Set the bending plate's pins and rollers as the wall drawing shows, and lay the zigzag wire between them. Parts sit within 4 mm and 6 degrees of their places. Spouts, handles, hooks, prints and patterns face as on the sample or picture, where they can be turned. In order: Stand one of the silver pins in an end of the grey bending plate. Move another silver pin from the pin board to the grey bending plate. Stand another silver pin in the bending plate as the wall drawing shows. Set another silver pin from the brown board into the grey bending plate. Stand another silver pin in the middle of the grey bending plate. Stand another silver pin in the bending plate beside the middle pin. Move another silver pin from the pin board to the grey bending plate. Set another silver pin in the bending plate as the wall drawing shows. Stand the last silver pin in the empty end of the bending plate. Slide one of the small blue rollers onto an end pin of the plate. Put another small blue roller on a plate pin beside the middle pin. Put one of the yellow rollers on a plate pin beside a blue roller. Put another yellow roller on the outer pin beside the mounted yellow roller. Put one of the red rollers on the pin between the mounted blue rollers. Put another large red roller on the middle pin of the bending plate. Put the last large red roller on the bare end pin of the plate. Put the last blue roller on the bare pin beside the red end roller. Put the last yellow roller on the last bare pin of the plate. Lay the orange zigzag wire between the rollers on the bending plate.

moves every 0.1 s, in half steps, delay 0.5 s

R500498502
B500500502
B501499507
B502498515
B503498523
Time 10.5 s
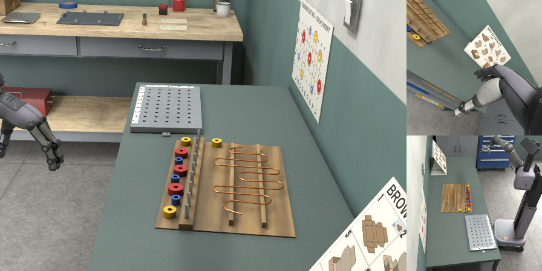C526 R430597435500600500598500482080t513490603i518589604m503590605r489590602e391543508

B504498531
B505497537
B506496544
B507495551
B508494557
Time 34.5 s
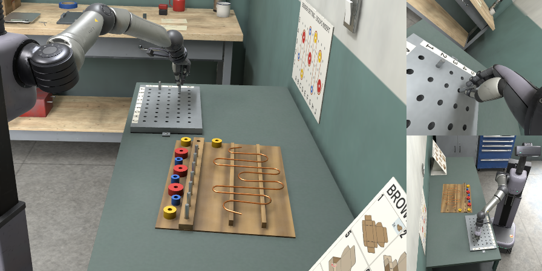C526 R483653687500600500535500594003t513531604i520547605m505546605r492535550e426583617

hold
R498500500
R500502500
R500506500
R500508498
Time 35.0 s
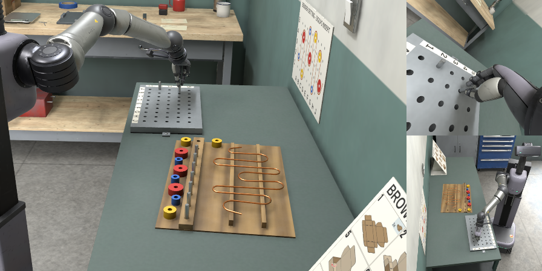C526 R483654687500600500536500593003t513531604i520547605m505545605r492535550e426584617

R498510498
R498512498
R496512498
R498512498
R498512500
R498512500
hold
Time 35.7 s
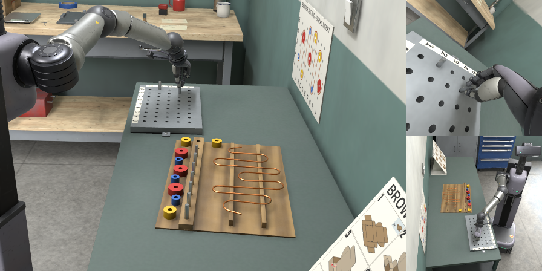C526 R483655688500600500536500593003t513531604i520547605m505546605r492535550e426585617

hold
hold
R498498498
hold
hold
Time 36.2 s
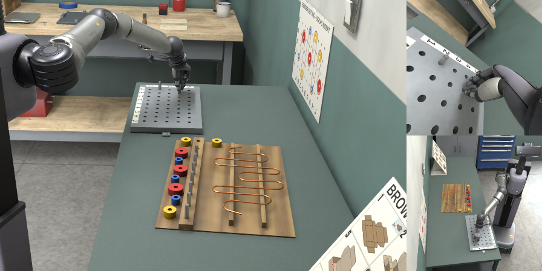C526 R483659688500600500536500593003t513531604i520547605m505545605r492535550e427587618

Rt500502500i500498500m500499500
R496500498t499500500i500499500m500499500
Rt500499500i500502500m500502500
Rt500497500i500503500m500503500
R498496500t500496500i500505500m500504500
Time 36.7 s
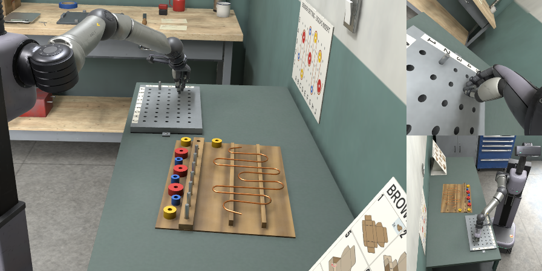C526 R483659688500600500536500593003t513531604i520547605m505546605r492535550e427587618

R498490500t500492500i500509500m500509500r500500501
R498478500i500508500m500509500r500499503
R498458500r500499504
R500446484
R504438454500498498500r500500502
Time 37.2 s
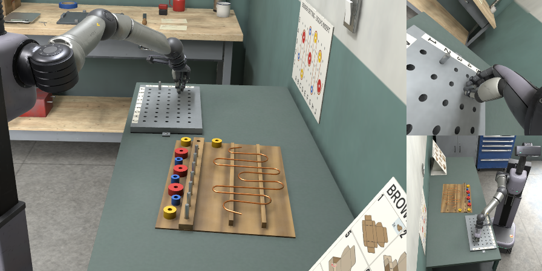C526 R483659687500600500536500593006t513529605i520548606m505547605r492535550e427587618

R508446418500494498500
R512462387500486500500r500500501
R512478365500482500500
R514490355500478500500
R514496351500476500500
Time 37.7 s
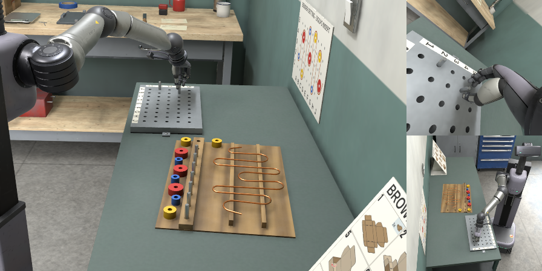C526 R483655687500600500536500593023t513521605i520557606m505557606r492534554e426584617

R514498351500474500500
R514500351498474500500
R514498351498474500500
R516498351498474500500
R516498351500474500500
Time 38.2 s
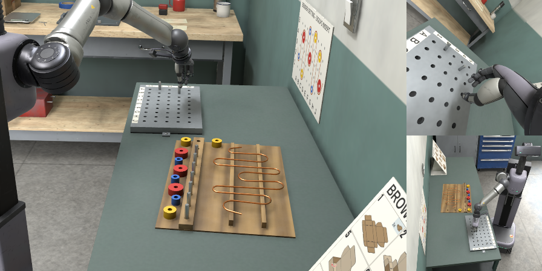C526 R486647666501600501528499596024t513521605i520557606m505557606r492534555e425567611

R516500351500476500500
R514500353500476502500
R514498353500476502500
R514498353498474500500
R516498353498474500500
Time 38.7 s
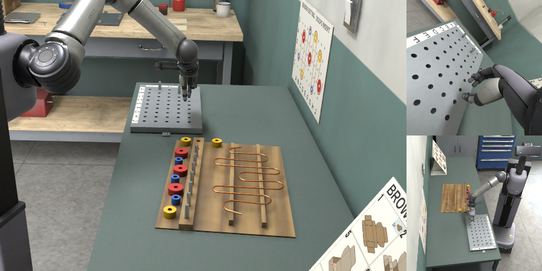C526 R490647635501600500511500599024t513521605i520557606m505557606r492534555e434557602

R516500353498476500500
R515500361500478500500
R514502371500482500500
R509506388500486500500
R507512408498490500500
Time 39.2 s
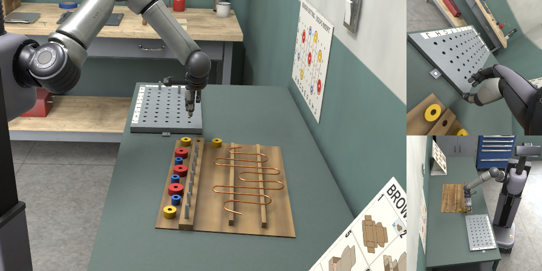C526 R494647605500600501493499600024t513521605i520557606m505557606r492534555e446554592

R504518432
R503520456
R501518476
R501510490500500500500
hold
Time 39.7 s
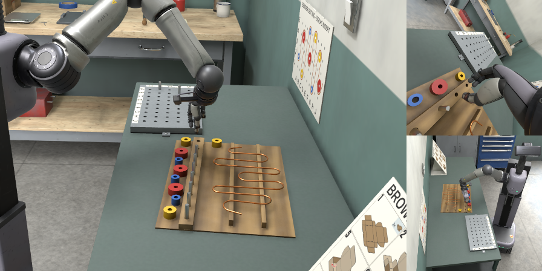C526 R498648577501600501478499598024t513521605i520557606m505557606r492534555e457555581

hold
hold
hold
R498518502t500506500i499493500m500494500
R498536502
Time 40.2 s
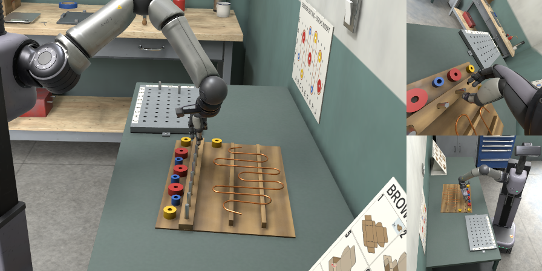C526 R499651568500600500476500597024t513521605i520557606m505557606r492534555e462559576

R498544502i500493500m500494500
R498540502t500505500i500493500m500494500
R498524502t500505500i500493500m500494500
Rt500505500i500492500m500494500
Rt500505500m500494500
Rt500504499m500498499
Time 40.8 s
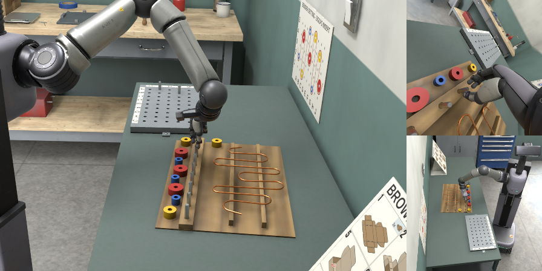C526 R499655568500600500476500597014t513526605i520552606m505552606r492534555e464560576

Rt501507498m500498498r500500498
Rt501507497i499499499
R498498500t501506498r500500497
R498492500
R498474500t501505499r500500498
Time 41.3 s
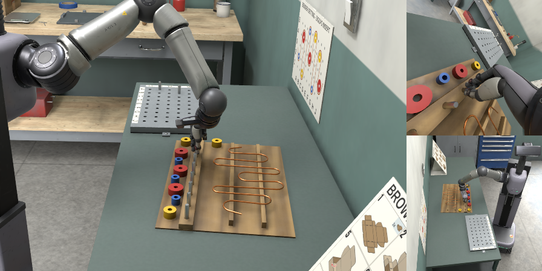C526 R499659568500600500476500597002t513529606i520543606m505545607r492534555e466563576

R497454506r500501498
R488444529
R475444557500498500500t501506498i500501500
R463458590500496500500
R454474615500494500500
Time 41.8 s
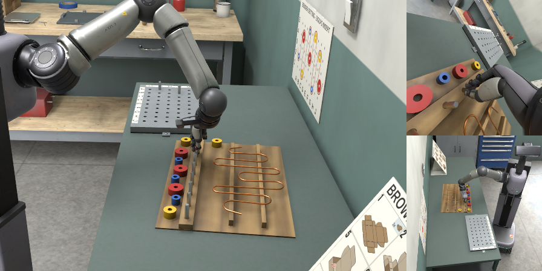C526 R499659568500600500476500597002t512529605i520542606m505546605r492534552e466563576

R448488631500492500500e435476555
R445494636500492500500
R445496636500492500500
R445498636500492500500
R445498636500490500500
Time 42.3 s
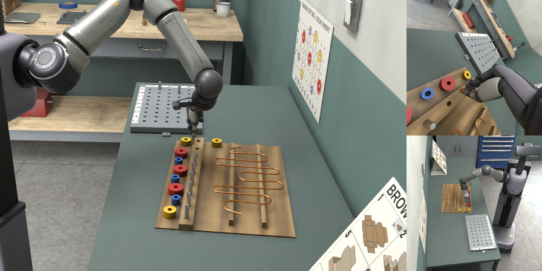C526 R496649578500600500475500597002t512529605i520542606m505546605r492535550e458557581

R445500636500490500500
R445498636502490500500
R445498636502492500500
R445498636502492500500
R445498636500492500500
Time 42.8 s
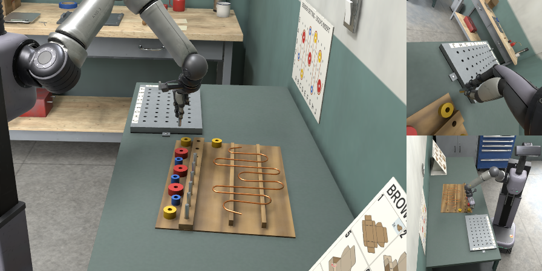C526 R485648605500600500469500595002t512529605i520542606m505546605r492535550e444553592

R443498636502492500500
R443498636500492500500
R443498634502490500500
R446500632502492500500
R451502623502492500500t502507498
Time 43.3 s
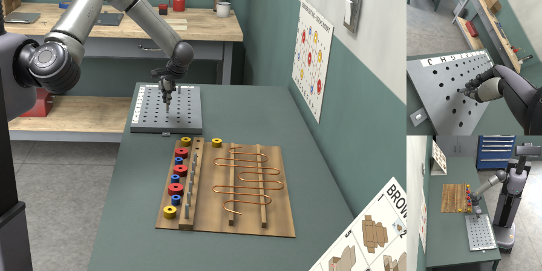C526 R474648633500600500463500593002t512529605i520543606m505546605r492535550e432555602

R455506609
R463514590
R470520569502498500500
R480522546
R489522525
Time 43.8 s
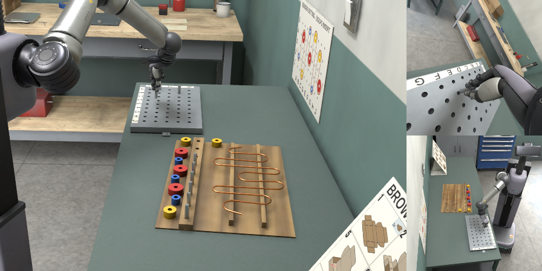C526 R463648661500600500458500591002t512529605i520543606m505546605r492535550e424562609

R495514511
hold
hold
hold
R498498498
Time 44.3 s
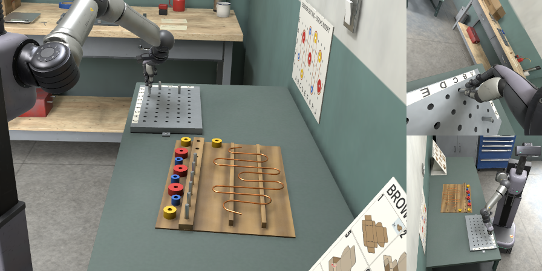C526 R456652677500600500456500590002t513530605i520543606m505546605r492535550e422571614

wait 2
R498500500
hold
R498504500
R498508500
R498512500
R498512500
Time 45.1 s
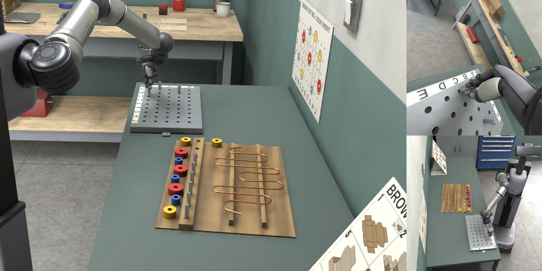C526 R456654678500600501456499590002t513530605i520543606m505546605r492535550e422573615

R498514500
R498514498
R498514498
R498512498
R498510500
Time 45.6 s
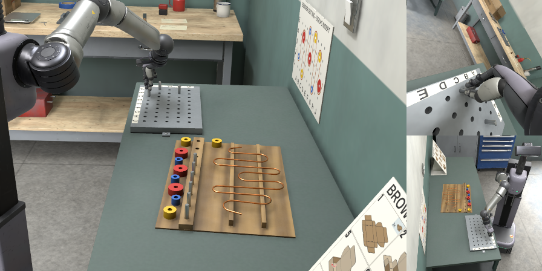C526 R456655678500600501456499590002t513530605i520543606m505546605r492535550e423574615

hold
hold
hold
Rt500504499m500499500
R498500498t500501500
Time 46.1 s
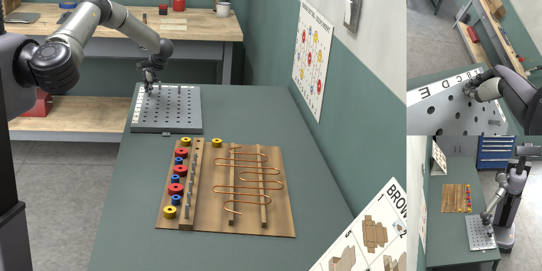C526 R456659678500600501456499590002t513530604i520544606m505546605r492535550e423575615

Rt500499500i500501500m500501500
Rt500498500i500502501m500502500
Rt500497500i500506501m500504500
R498496500t500496500m500505500
R498488500t500491500i499515499m500509500r500499502
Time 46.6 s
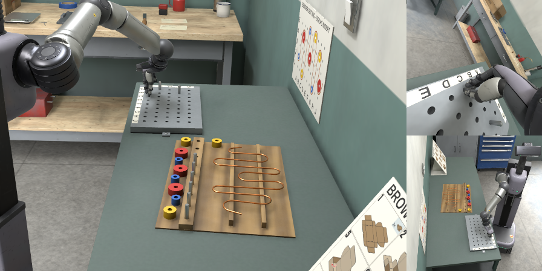C526 R456659678500600501456499590003t513530605i520544606m505546606r492535550e424576616

R498468500t500494500i500514500r500499503
R499452494t500497500i500508499r500499504
R505440472i500501499
R515442443i500498499r500500502
R527454409
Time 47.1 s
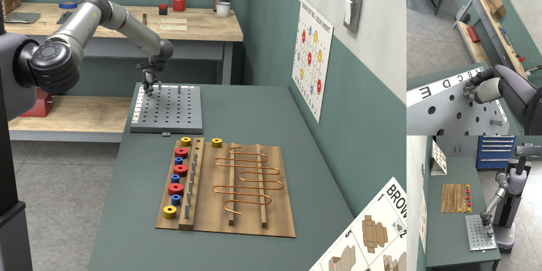C526 R456659678500600501456499590012t513526605i520549607m505551606r492535551e424576616

R537470382
R542484366
R543492362498500500500
R543496362
R543498360
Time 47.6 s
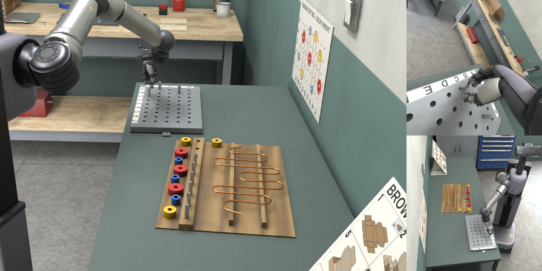C526 R458650673500600501456499590024t513521605i520558605m505557606r492534555e422570613

R543500360
R543500360
R543498362
R541498360
R541498360
